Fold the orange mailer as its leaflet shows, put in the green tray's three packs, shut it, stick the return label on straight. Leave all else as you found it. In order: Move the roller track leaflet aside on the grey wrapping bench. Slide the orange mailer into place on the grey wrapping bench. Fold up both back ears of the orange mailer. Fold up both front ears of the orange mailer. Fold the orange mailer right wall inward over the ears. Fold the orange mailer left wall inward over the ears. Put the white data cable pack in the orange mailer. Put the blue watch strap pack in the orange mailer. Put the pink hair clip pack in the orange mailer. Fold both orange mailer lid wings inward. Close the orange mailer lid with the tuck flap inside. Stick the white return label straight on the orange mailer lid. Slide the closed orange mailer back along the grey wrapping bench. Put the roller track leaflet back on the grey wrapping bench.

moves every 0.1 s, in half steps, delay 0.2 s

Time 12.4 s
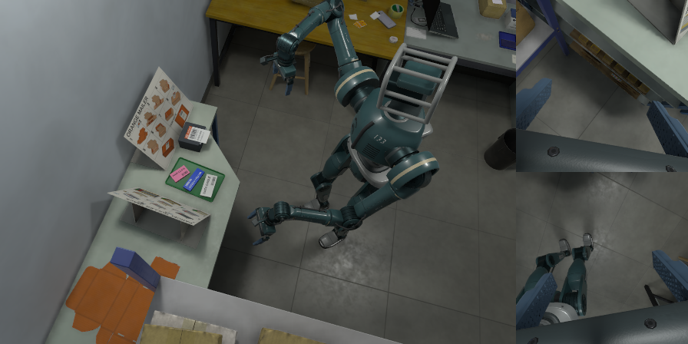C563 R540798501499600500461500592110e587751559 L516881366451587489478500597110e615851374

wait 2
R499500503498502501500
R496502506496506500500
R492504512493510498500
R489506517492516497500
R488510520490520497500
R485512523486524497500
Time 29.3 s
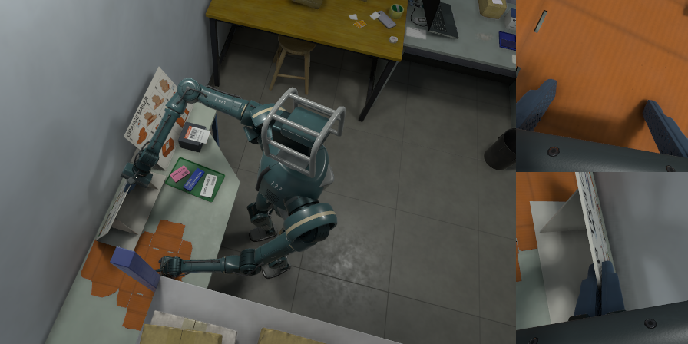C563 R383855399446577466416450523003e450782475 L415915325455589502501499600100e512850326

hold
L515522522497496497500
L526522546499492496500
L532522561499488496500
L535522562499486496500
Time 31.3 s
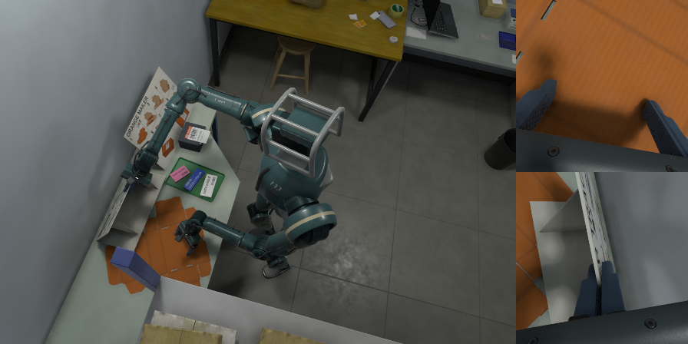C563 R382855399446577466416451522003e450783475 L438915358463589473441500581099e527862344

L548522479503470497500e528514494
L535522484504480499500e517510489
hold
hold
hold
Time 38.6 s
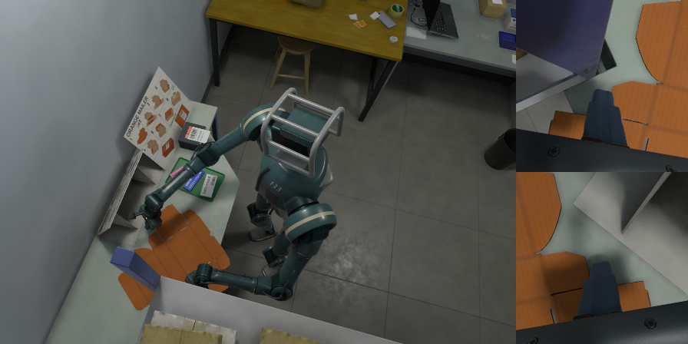C563 R396905375469593479439497579000e466845439 L454905301473593474437503577000e543858305

R500532500e500534500 L500532500e500534500
R499538498e498542501 L500538500e501542497
R499532498e498536501 L500532500e499536498
R500518500e500522500 L500520500e500522500
Re500506500
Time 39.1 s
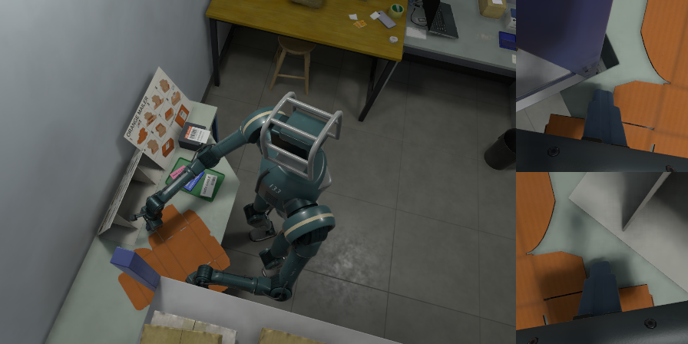C563 R396912375469593479439497579000e466852439 L454912301473593474437503577000e543866305

hold
hold
hold
R500504494 L500502496
R499506487499500503500 L500506494
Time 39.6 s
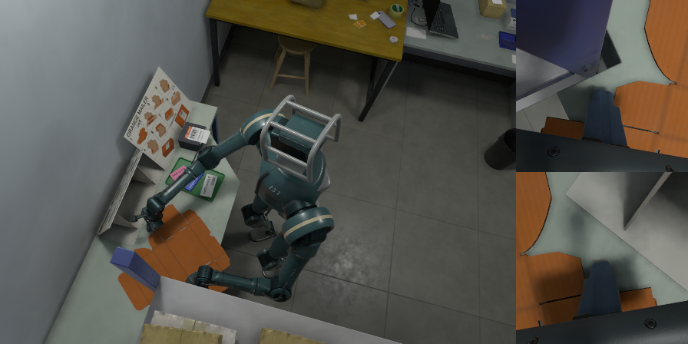C563 R396913375468593479439497579000e466853439 L454914301473593474437503577000e543866305

R501510487 L497510497
R505514490 L494512507
R511512485 L489508515
R517512478 L485506521
R519508478497500497500 L486502518
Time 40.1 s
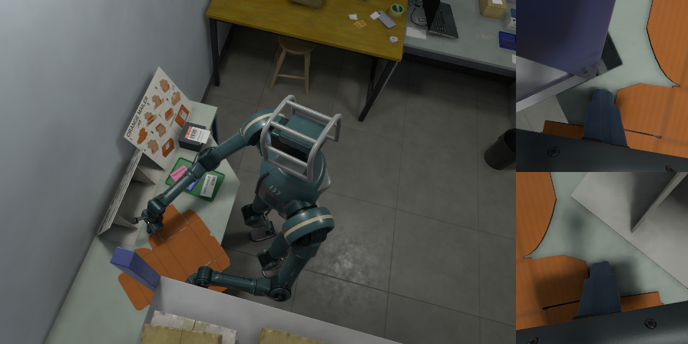C563 R396914373467592479439496579000e466853437 L454915301473593473436504577000e542866306

R512504482 L491498510
R509492486 L494486507
R509478486 L496472506
R512460482 L491458514
R517454478 L487454522
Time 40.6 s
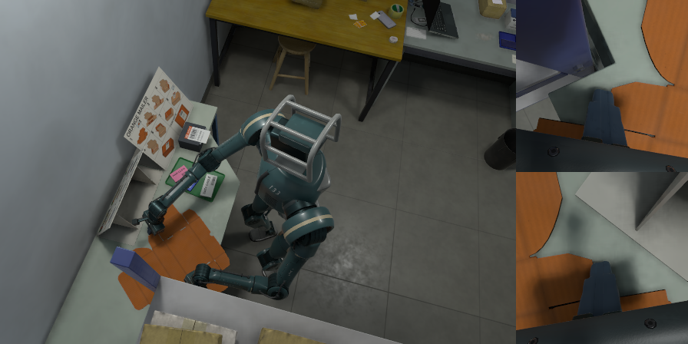C563 R397914371466592480439495579000e466854437 L452914302474593473436505577000e540866307

R512470482 L488470520
L492490512
R504502494
hold
R503508497 L499508503
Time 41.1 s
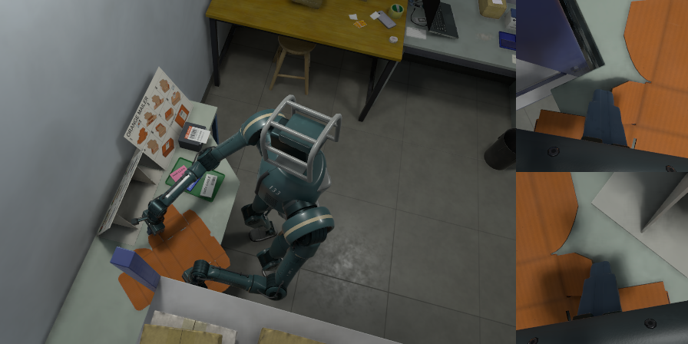C563 R399906369467592479439496579000e466853438 L451906304473593473436504577000e538865306

R492536512 L511536489
R483562522 L519562478
R493550509 L509552490
R506516493 L494516507
R515482483 L486478518
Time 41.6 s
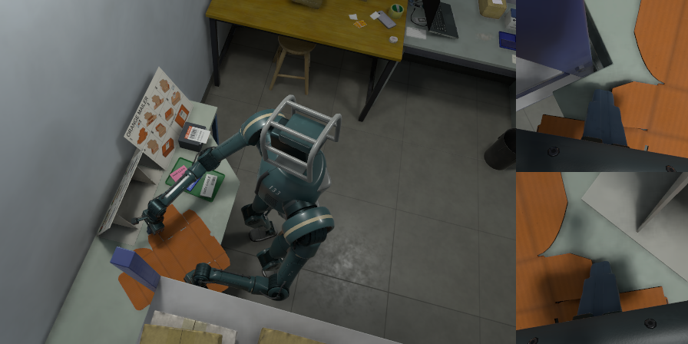C563 R397912371467592478439497579000e466853438 L453913302473593474437503577000e541866306

R518458476500500500500 L485456521
R527452464 L477454535
R533464457 L469464542
R539480451496498495500 L465478548503502503500
R538490453495496493500 L466488550506504504500
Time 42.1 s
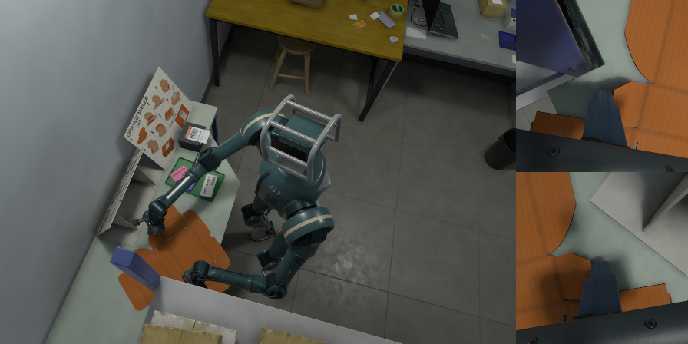C563 R400905367466592479440496580000e467853436 L449906306473593473436504577000e535865309

R530490482496500495500 L478490543503504503500
R525496503498502494500 L488494541503504503500e488498509
R521506498495498491500 L488506537507506506500e498502505
R522514479487494490500 L480514531513508510500
R523530470485492489500 L477530530515508511500
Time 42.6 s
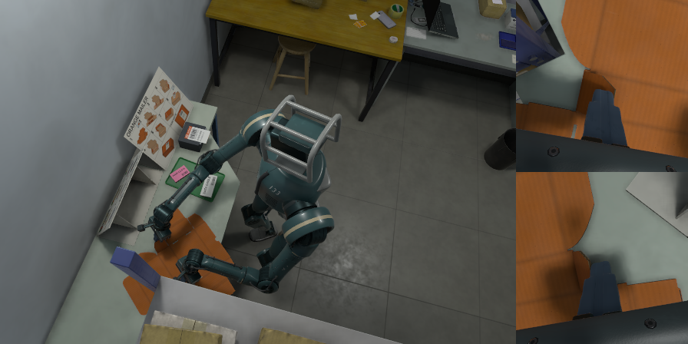C563 R409903361470593477439500579000e468855435 L443904317470593477439500579000e531865313

R522540472486494491500 L480540527515508511500
R517544478488494492500 L486544518511506506500
R521546477493494492500 L494540507506502504500
R515532483 L499526498
R500506500500500500500 L501504497500500500500
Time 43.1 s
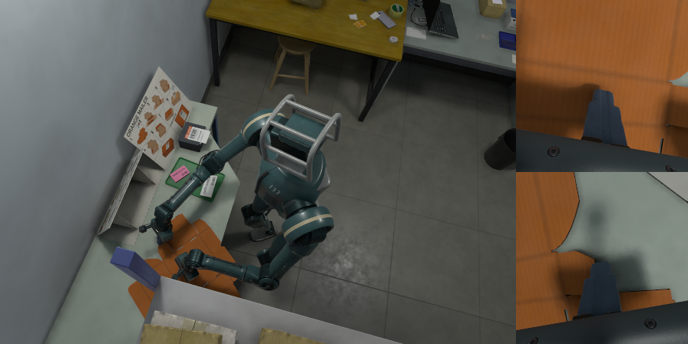C563 R412910357479591465436514575000e471857434 L437912325461592490445486582000e532867316

R494478511505504502500 L508472488493498494500
R484450525512506508500e483490522 L518444474488494492500
R467440543513506512500 L531440458486492491500
R462456562514506509500 L547458450487494490500
R478480577516508507500 L568482459489494487500
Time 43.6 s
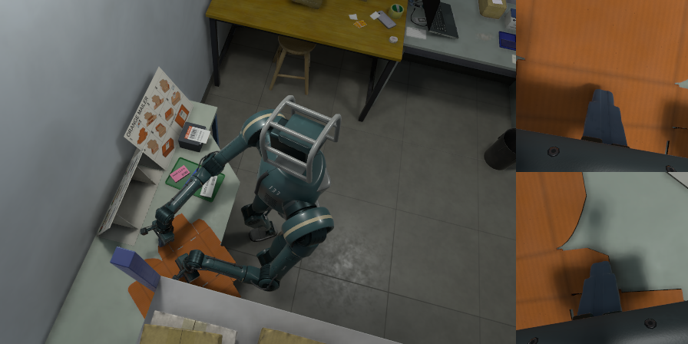C563 R412908357477592468436511576000e470857435 L439909322463592486443489581000e532867314

R507496590515506505500 L587498481491494487500
R539504596511504502500 L602504514496496489500
R565506595507502497500 L609508539501498491500
R576508593506500493500 L611510549504498494500e580516495
R579508594506500493500 L611510549506500493500
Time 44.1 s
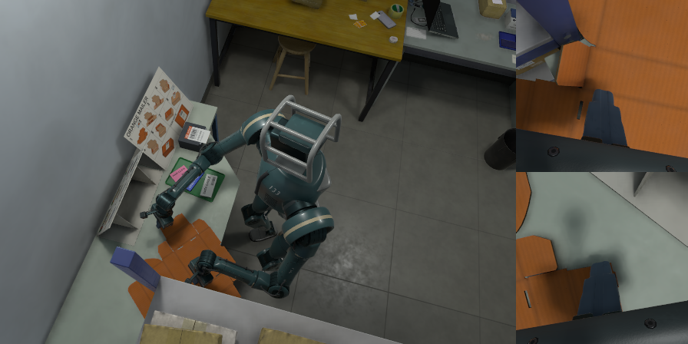C563 R413903381470594482440497580000e472860456 L462903317475594476438503579000e548869308

R576508593504500494500 L612510551505500492500
R572506586504500494500 L604508548506500493500
R547504555 L565506531
L521504511
R500502500501500497500 L501502502
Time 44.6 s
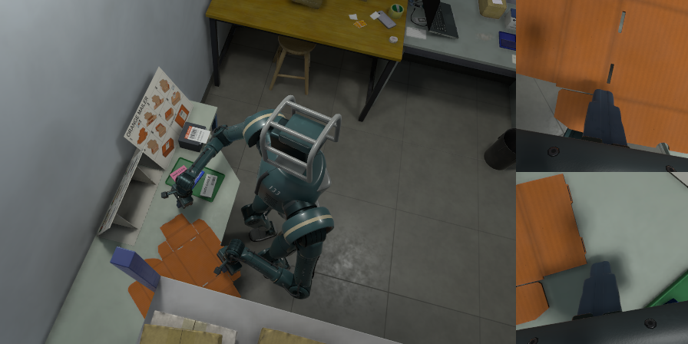C563 R431905404475596485440496580000e482862477 L489905329479596480439503579000e565871308

hold
hold
R485500489 L459504494501500497540
R471500479 L420508486501500497540
R465500475 L401510482502498499540
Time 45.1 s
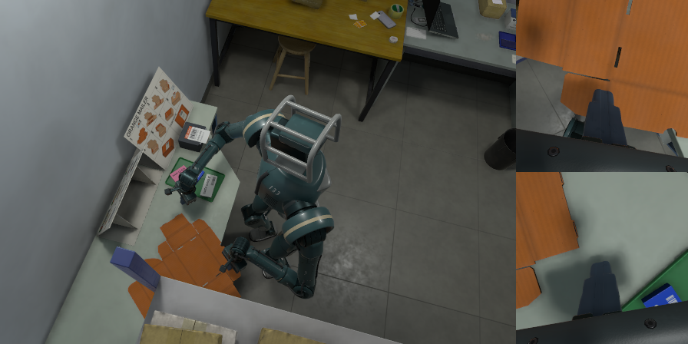C563 R434905406476596486440497580000e483862479 L492905331480596481439503579000e568871309

R467498474 L404508485504498499540
R467496474 L406508485504500499535
R465498475 L415512486e430486508
R465498475 L443526490
R467498474 L474538493
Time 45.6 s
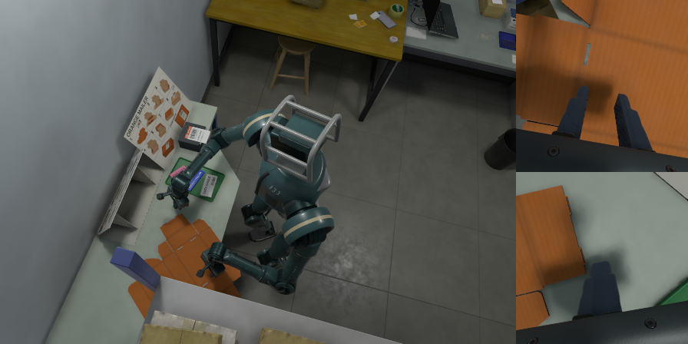C563 R425905400476596486440496580000e477862471 L468908326482597483438502578035e547871313

R467496474 L493538498
R467498474 L499530503
R464502473497500503500 L491518516
R458508469495500504500 L484518530
R455510468495500504500 L476518539
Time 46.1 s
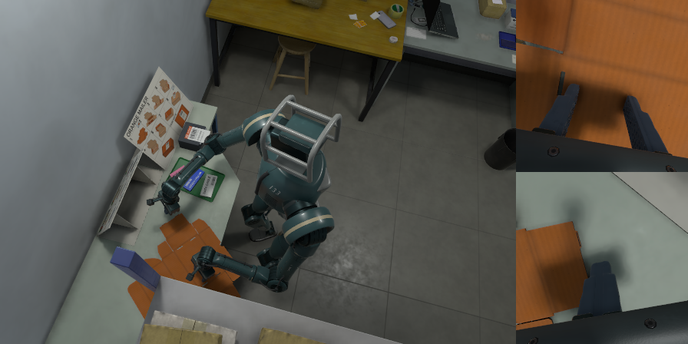C563 R415904393476596486440496580000e472860461 L459915325481597483438501578052e541870314

R457510467496500506500 L476518539
R457508467496500506500 L476516539499502496500
R458508469496500506500 L476516539
R457508467496500506500 L476516539
R461508470496500506500 L480516536
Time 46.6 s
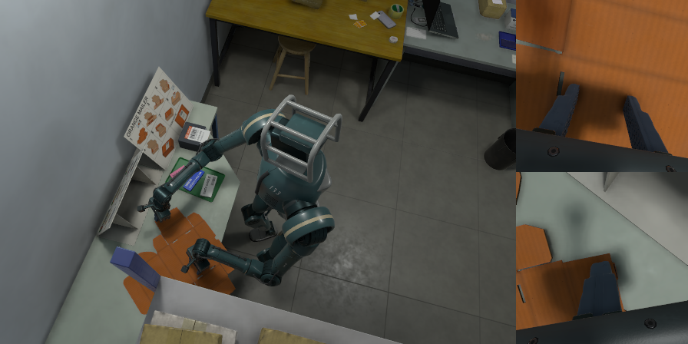C563 R404906384472594483440497580000e468857451 L453915334481597484438501579052e534870321

R476506482 L489516521
L499516509
hold
hold
R498502501
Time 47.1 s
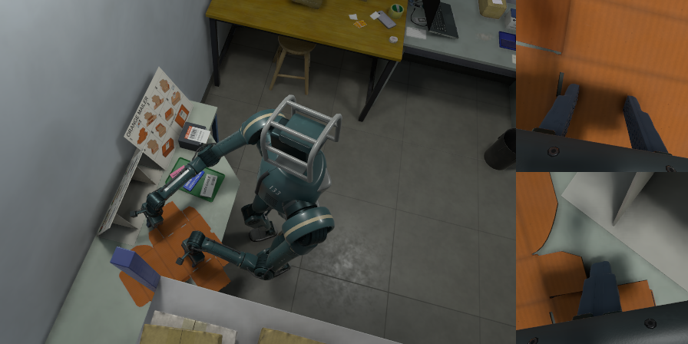C563 R397907378468593480440497580000e466854443 L448915341481597484438501579052e528869326

hold
R498516494500498500500
R498542488500496500500
R504546481500496500500
R509528479
R511506483
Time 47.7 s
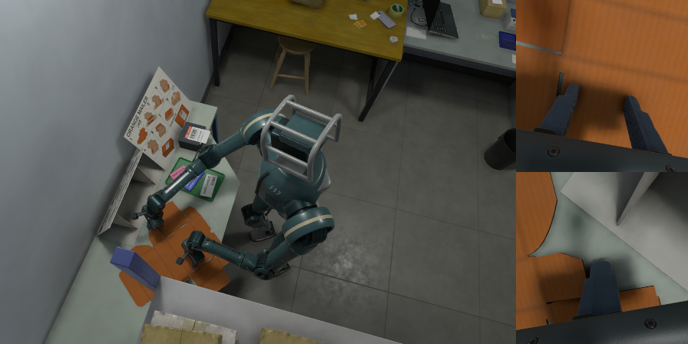C563 R397914376469593480439497579000e467854440 L448915341481597484438501579052e528869326

R509494486
R511484485
R514472482
R518466476e494494502
R526466467
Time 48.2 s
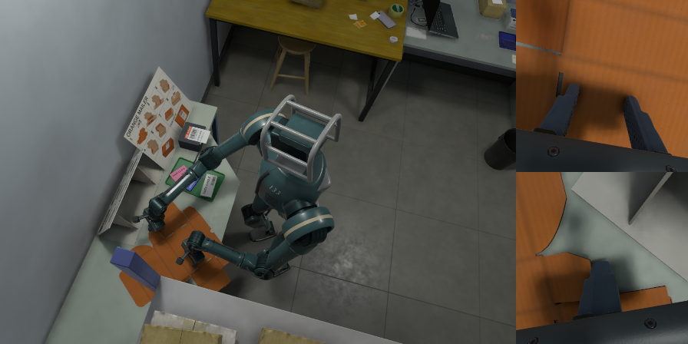C563 R398911374468592480439496579000e467855440 L448915341481597484438501579052e528869326

R533472457499498496500
R539482451495498493500
R537494451491496493500
R533506457487494490500
R530522461485492489500
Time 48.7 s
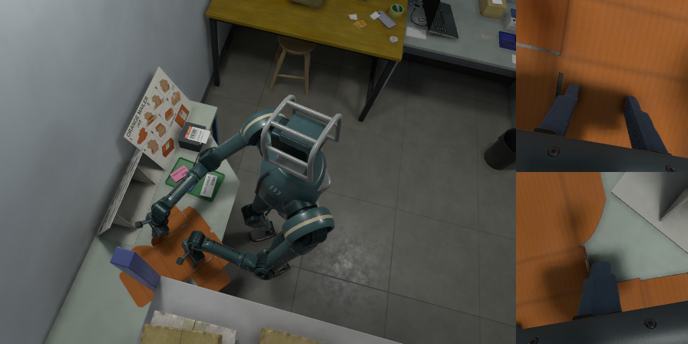C563 R406903364471593477438499578000e467854437 L448915341481597484438501579052e529869326

R525536465485492489500
R518544476487494490500
R508546486493496492500
R500536496497498497500
hold
